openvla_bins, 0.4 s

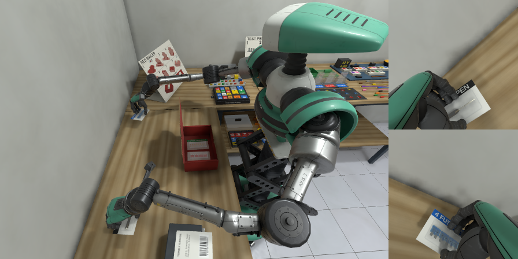R -309 -99 1032, 0 73 69, -98 -15 16, 35, tips 15 17 124, 22 67 125, 4 67 126, -13 64 121, -28 63 109. L -225 290 611, 1 72 69, 100 5 -6, 35, tips 15 -17 124, 21 -67 126, 4 -68 125, -12 -67 121, -28 -63 109. Base. Camera 713, -1 -72 -69

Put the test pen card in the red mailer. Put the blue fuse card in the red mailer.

147 120 121 128 115 117 54 128 128 128 128 128 128 128 128 128 128 128 128 128 128 128 165 113 134 128 148 147 55 128 128 128 128 128 128 128 128 128 128 128 128 128 128 128 128 128 128
